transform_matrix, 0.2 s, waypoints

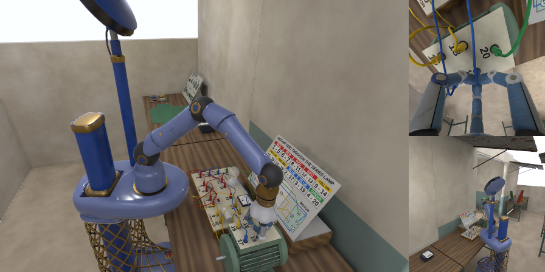R 512 -268 228, -1 0 -100, 82 -58 -1, 1, tips 0 -8 133, 8 5 133, -7 4 133. Base. Camera 343 -821 909, -4 88 -48, 100 5 1
matrix: 0.579 0.815 -0.009 0.512 0.815 -0.579 0.005 -0.268 -0.001 -0.010 -1.000 0.228; gripper: 0.001; thumb: 0.000 -0.008 0.133; index: 0.008 0.005 0.133; middle: -0.007 0.004 0.133
base: 0.000 0.000 0.000

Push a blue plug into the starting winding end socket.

matrix: 0.579 0.816 -0.011 0.513 0.816 -0.579 0.005 -0.268 -0.002 -0.011 -1.000 0.229; gripper: 0.029; thumb: 0.000 -0.025 0.133; index: 0.022 0.013 0.132; middle: -0.022 0.013 0.132
